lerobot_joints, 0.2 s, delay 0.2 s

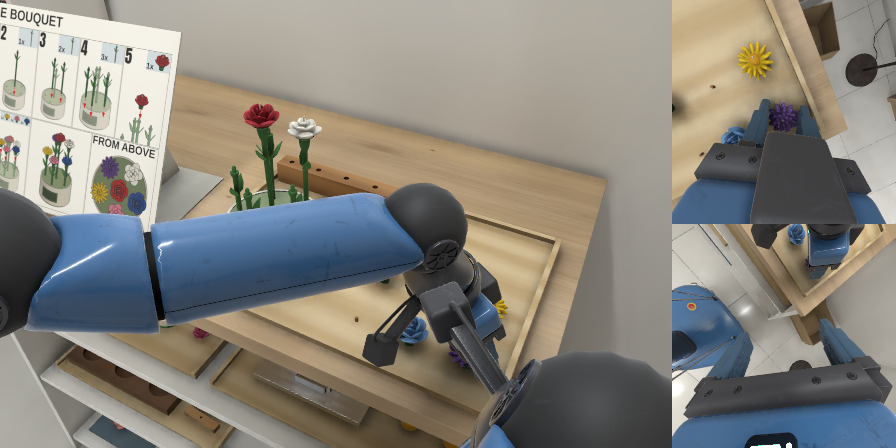R joints 8 -32 136 15 -79 104, 332 -196 985, 44 19 -88, 84 -42 34, 94. L joints -40 19 67 -3 -63 7, 513 -133 873, 32 -22 -92, -56 -83 0, 40. Torso joints 804. Base. Camera 90 -211 1375, 67 40 -62, 51 -86 -1
{"right_j1.pos": 8.4, "right_j2.pos": -32.5, "right_j3.pos": 136.0, "right_j4.pos": 14.9, "right_j5.pos": -78.7, "right_j6.pos": 104.5, "right_grip.pos": 100, "left_j1.pos": -39.7, "left_j2.pos": 19.3, "left_j3.pos": 66.7, "left_j4.pos": -2.5, "left_j5.pos": -63.3, "left_j6.pos": 6.6, "left_grip.pos": 43, "t1.pos": 803.8, "forward.pos": 0.0, "left.pos": 0.0, "turn_left.pos": 0.0}

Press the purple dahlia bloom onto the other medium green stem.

{"right_j1.pos": 8.4, "right_j2.pos": -32.5, "right_j3.pos": 136.0, "right_j4.pos": 14.9, "right_j5.pos": -78.6, "right_j6.pos": 104.5, "right_grip.pos": 100, "left_j1.pos": -39.4, "left_j2.pos": 18.9, "left_j3.pos": 70.6, "left_j4.pos": -2.3, "left_j5.pos": -66.7, "left_j6.pos": 6.2, "left_grip.pos": 32, "t1.pos": 803.8, "forward.pos": 0.1, "left.pos": 0.0, "turn_left.pos": 0.0}
